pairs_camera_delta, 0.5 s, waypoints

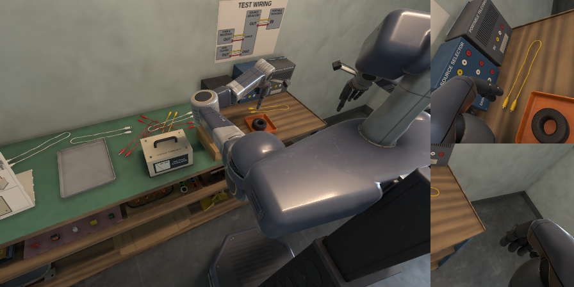R 525 -171 874, -7 67 74, 53 -60 60, 79, tips 15 0 125, 21 94 126, 4 94 126, -13 94 121, -27 93 108. L 227 -212 1035, -8 67 74, -39 66 -64, 96, tips 15 12 123, 24 -105 124, 7 -106 126, -10 -40 66, -21 -39 60. Base. Camera 789, 8 -68 -73

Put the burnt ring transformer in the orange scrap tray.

R: position x=-1 y=+0 z=-1 rotation rx=+0.2 ry=+0.1 rz=-0.1 grip=+1 thumb thumb_x=+0 thumb_y=+0 thumb_z=-1 middle middle_x=+1 middle_y=+0 middle_z=+0 ring ring_x=+0 ring_y=+0 ring_z=+0 little little_x=+0 little_y=+1 little_z=+0 | L: position x=+0 y=-2 z=+1 rotation rx=-0.1 ry=-0.5 rz=-0.8 thumb thumb_x=+0 thumb_y=+0 thumb_z=+0 index index_x=+0 index_y=+0 index_z=+0 middle middle_x=+0 middle_y=+0 middle_z=+0 ring ring_x=+0 ring_y=+0 ring_z=-1 little little_x=+0 little_y=+0 little_z=+0 | base forward=+0 left=+0 turn_left=+0.0
